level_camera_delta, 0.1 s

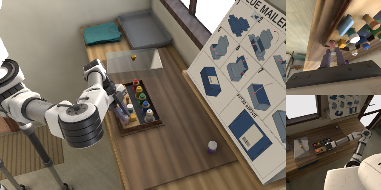R -92 797 672, 45 85 -28, 53 0 84, 18. Base. Camera 877, -2 71 70, 100 3 0

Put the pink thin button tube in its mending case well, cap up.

R500508500500500500496 B500500500
